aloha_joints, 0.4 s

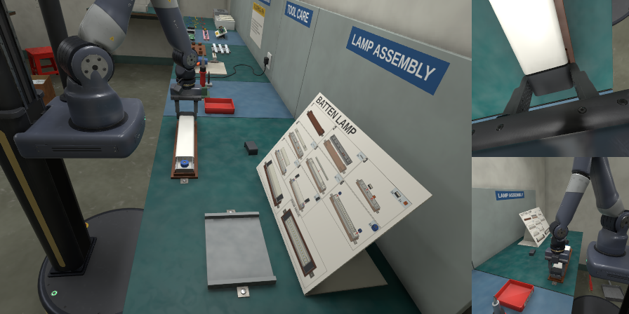R joints -36 40 117 1 22 125, 316 189 44, 0 1 -100, -100 0 0, 55. Torso joints 536. Base. Camera 348 -779 527, 15 81 -57, 99 -12 9
[-0.630, 0.702, 2.041, 0.015, 0.388, 2.187, 0.50, 0.536, 0.000, 0.000, 0.000]

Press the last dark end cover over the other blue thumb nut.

[-0.637, 0.707, 2.037, -0.013, 0.392, 2.219, 0.62, 0.536, 0.000, 0.000, 0.000]
